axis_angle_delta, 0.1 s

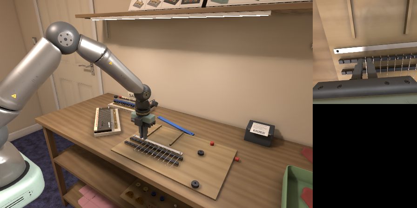R 537 -222 853, 0 0 -100, 1 -100 0, 11. Base. Camera -67 -711 1343, 76 52 -38, 57 -82 0

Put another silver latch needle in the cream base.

position: 0.0 -0.1 -1.4; rotation: 0.48 -0.08 0.87 0.3
base: 0.0 0.0 0.0
